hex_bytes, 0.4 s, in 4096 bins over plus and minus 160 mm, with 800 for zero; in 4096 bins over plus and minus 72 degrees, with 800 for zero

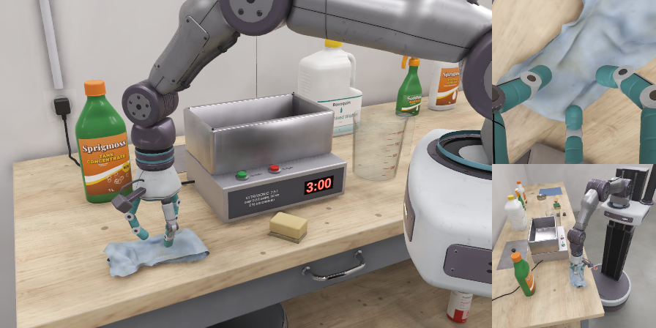R -147 414 665, -2 100 1, -57 -2 82, 39, tips 0 -27 123, 23 13 123, -22 13 123. Camera 461, 0 40 92, 100 1 0

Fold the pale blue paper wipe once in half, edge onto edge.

7EA82292D7F380E820AB2800800800800800800800800800
